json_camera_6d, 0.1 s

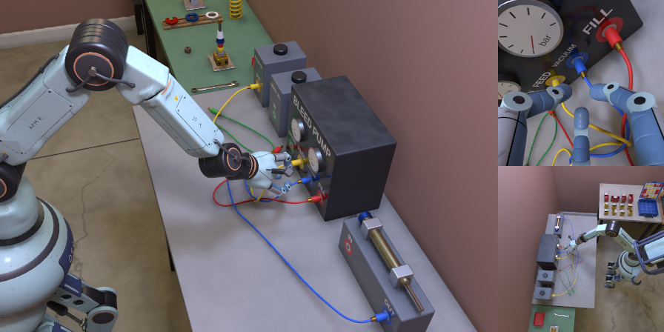R 90 26 1370, 60 15 78, -52 82 24, 24, tips 0 -20 146, 17 10 146, -17 11 146. Base. Camera 1931, 1 -72 -70
{"arm": {"position": [0.090, 0.026, 1.370], "rotation": [0.610, 0.549, -0.572, -0.516, 0.822, 0.239], "gripper": 0.024, "thumb": [0.000, -0.020, 0.146], "index": [0.017, 0.010, 0.146], "middle": [-0.017, 0.011, 0.146]}, "base": [0.000, 0.000, 0.000]}

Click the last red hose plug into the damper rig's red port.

{"arm": {"position": [0.074, -0.006, 1.406], "rotation": [0.657, 0.523, -0.543, -0.484, 0.845, 0.228], "gripper": 0.024, "thumb": [0.000, -0.020, 0.146], "index": [0.017, 0.010, 0.147], "middle": [-0.017, 0.011, 0.146]}, "base": [0.000, 0.000, 0.001]}
